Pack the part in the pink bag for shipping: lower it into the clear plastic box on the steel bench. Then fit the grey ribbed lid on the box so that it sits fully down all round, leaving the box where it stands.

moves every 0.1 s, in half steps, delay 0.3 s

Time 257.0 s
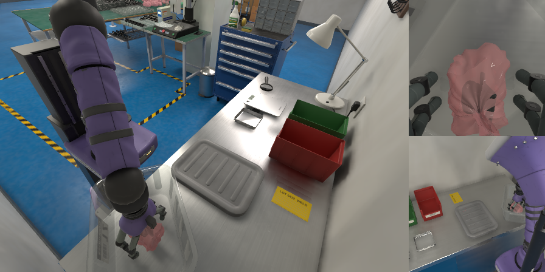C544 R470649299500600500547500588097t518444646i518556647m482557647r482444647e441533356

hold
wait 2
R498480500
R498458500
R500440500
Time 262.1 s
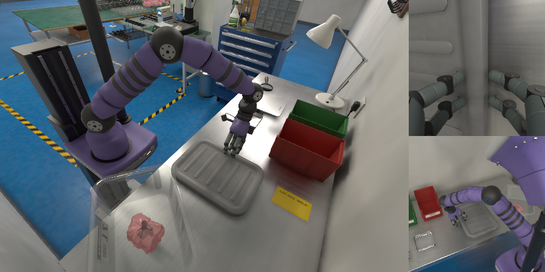C544 R542649382483593468551536578029t518477647i518523647m482522647r482477646e480551393

Rt500505500i500495500m500495500r500505500
Rt500499500i500495500m500495500r500505500
Rt500499500i500500499m500500499r500505501
Rt500502499i500497499m500497499r500501500
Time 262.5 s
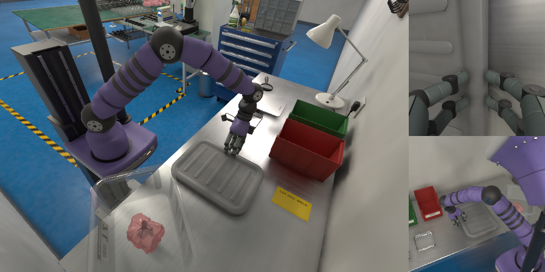C544 R542649382483593468551536578018t518483647i518517647m482517647r482483646e479551393

Rt500507498i500493497m500493497r500506497
Rt500509497i500488496m500488496r500510495
hold
Ri500491497
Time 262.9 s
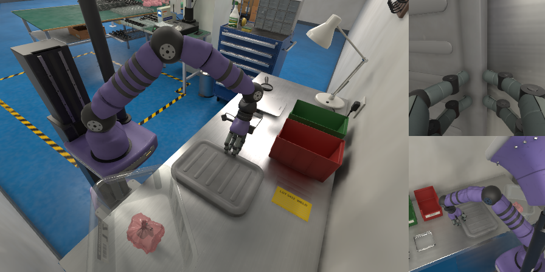C544 R542649382483593468551536578016t518484647i518515647m482515647r482486647e479551393

Rt500506498m500491497
Rm500492497
Rt500509497i500487495m500487495r500516494
Rt500519490i500473485m500473485r500530483
Rt500530482i500460472m500459472r500543470
Rt500532479i500458469m500457469r500546466
Ri500458468m500457468
R500492500
R500484500500500500500
R500474500498500500500i500458469
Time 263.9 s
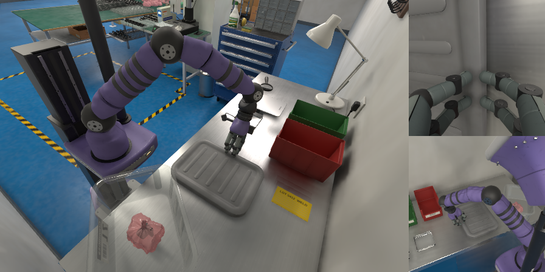C544 R542649382483593468551536578008t518487646i518511645m482511645r482485647e480551393

R500468500496500502500
R500460500494500505500
R500452502494500505500
R500444502492500505500
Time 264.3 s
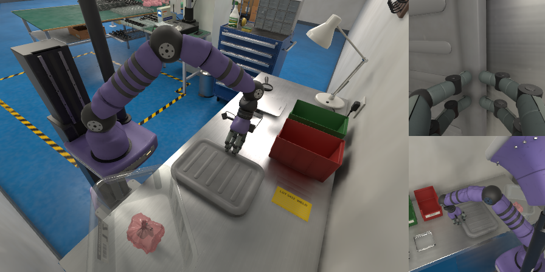C544 R542646382483593468551537578008t518486646i518510644m482510645r482484648e479551393

R498446500492500505500
R500466500
R500488500
hold
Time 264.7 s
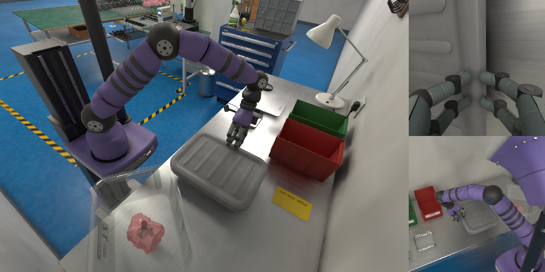C544 R542636382480591464550541576008t518486646i518510644m482510645r482484648e477549394

hold
R502470502496500502500
R507440505496502502500
R514420503500508500500
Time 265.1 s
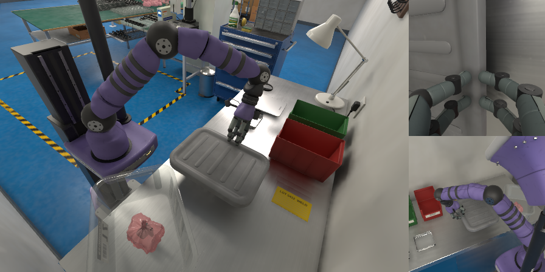C544 R542632382479591463550542576008t518486646i518510644m482510645r482484648e477549394

R520412496502516500500
R521406484502524500500
R513412471502528500500
R488446441502530500500
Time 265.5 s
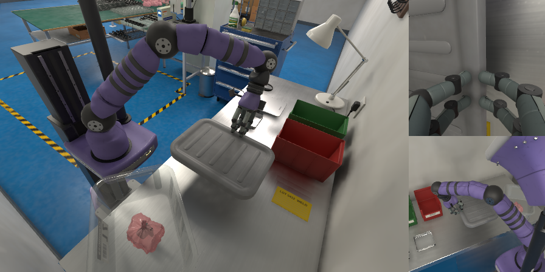C544 R544618382478590464553543573008t518486647i518510644m482510645r482484648e476549394

R464482413502530498500
R451496400504530498500
R449500400504530498500
R451502402502530498500
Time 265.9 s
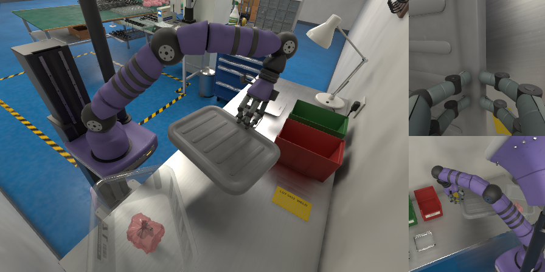C544 R544603372471591472568540561008t518486647i518510644m482510645r482484648e480551390

R449500402502528500500
R447500402502528498500
R445500407502526498500
R442502419500516500500
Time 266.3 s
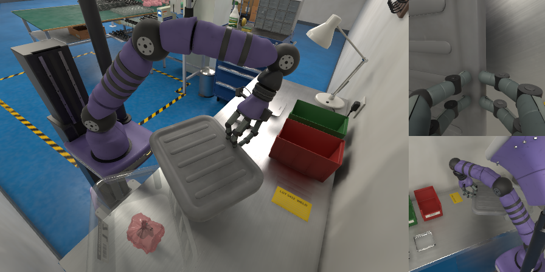C544 R533604351468593481581537545008t518486647i518510644m482510645r482484648e472544379

R441504429
R442504437
R444502443e473486492
R451502450e479490494
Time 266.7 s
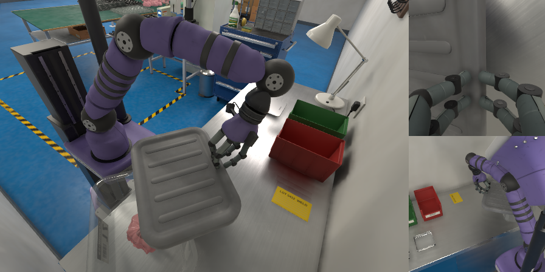C544 R520605331467594488588535533008t518486647i518510644m482510645r482484648e465541371

R458502458e481492492
R464502459e485494489
R469500467e489494491
R482500482500500502500e496498496
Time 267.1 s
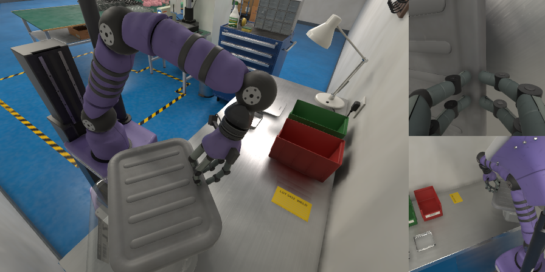C544 R509606319467594488588535533008t518486647i518510644m482510645r482484648e458537369

hold
hold
hold
R489500489
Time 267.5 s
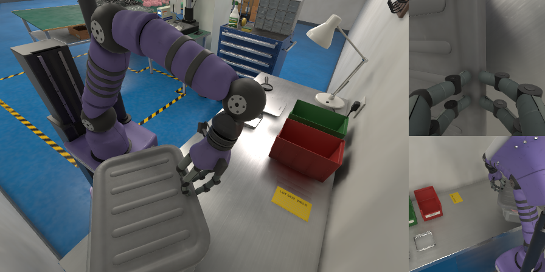C544 R503606313467594488588535533008t518486647i518510644m482510645r482484648e455536367

R478502476498500502500
R473506472
R476512476498500502500
R484518483
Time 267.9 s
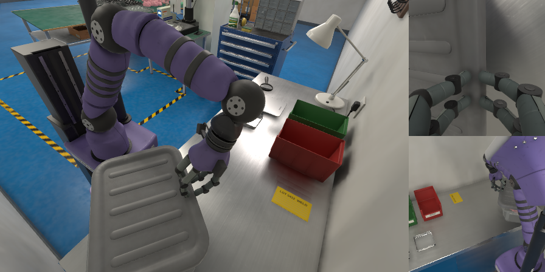C544 R502606311467594488588535533008t518486647i518510644m482510645r482484648e455536367

R493524493
R498524500
R500518502
R503510506
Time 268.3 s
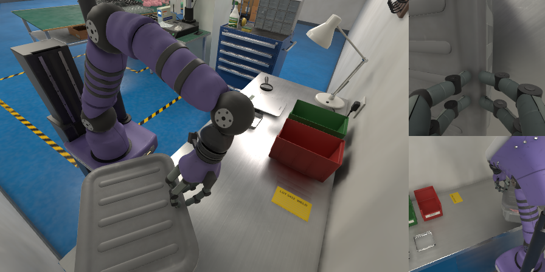C544 R498610307467593487588536533008t518486647i518510644m482510645r482484648e454535365

R505506512498500502500
R505508512496500504500
R503512508496500504500
R502514504496500504500
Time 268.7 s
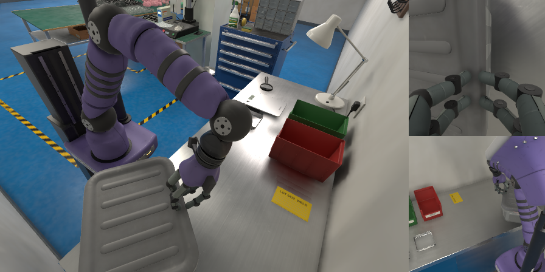C544 R498614308466593487587536532008t518486647i518510644m482510645r482484648e455536365

R502514504494500505500
R500512502494500505500
R500510502496500504500
hold
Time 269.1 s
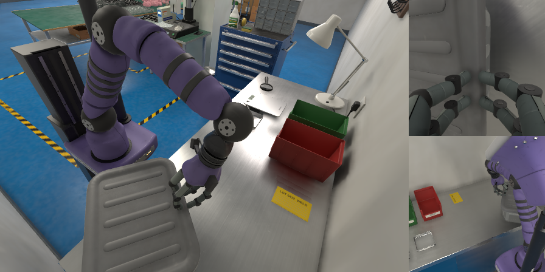C544 R499617309464592484586539532008t518486647i518510644m482510645r482484648e456536366

hold
hold
Rt500530481i500463474m500463474r500544469
Rt500516491i500481489m500480489r500527485
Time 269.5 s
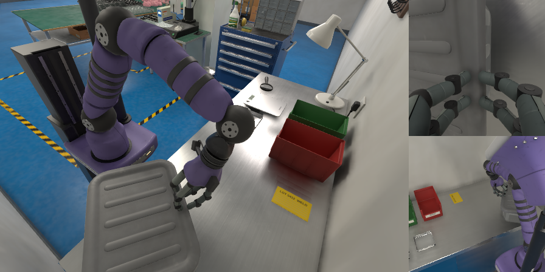C544 R499618309462591482586542531008t518486646i518510644m482510645r482484648e457537366

Rt500498499i500504500m500504500r500502497
Rt500491500i500514502m500514502r500493499
Rt500489501i500516503m500516502r500491499
Rt500489501i500514502m500514502r500491500
Rt500496500i500505501m500505501r500496500
Rt500501500
R500498500t500502500i500498500m500498500r500501500
